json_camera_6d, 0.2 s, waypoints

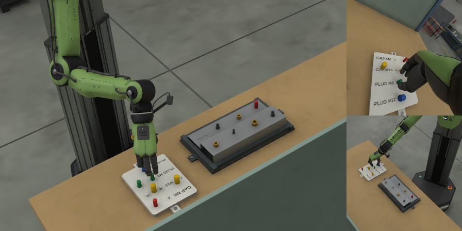R -60 146 1674, 9 74 66, 1 66 -75, 23, tips 15 28 124, 23 66 126, 6 66 126, -10 40 66. Base. Camera 1271, -8 -75 -66
{"arm": {"position": [-0.060, 0.146, 1.674], "rotation": [0.996, -0.072, -0.054, 0.007, 0.664, -0.748], "gripper": 0.023, "thumb": [0.015, 0.028, 0.124], "index": [0.023, 0.066, 0.126], "middle": [0.006, 0.066, 0.126], "ring": [-0.010, 0.040, 0.066]}, "base": [0.000, 0.000, 0.000]}

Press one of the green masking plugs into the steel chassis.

{"arm": {"position": [-0.065, 0.150, 1.673], "rotation": [0.997, -0.059, -0.059, -0.006, 0.662, -0.750], "gripper": 0.023, "thumb": [0.015, 0.028, 0.124], "index": [0.024, 0.066, 0.126], "middle": [0.006, 0.067, 0.126], "ring": [-0.010, 0.040, 0.066]}, "base": [0.000, 0.000, 0.000]}
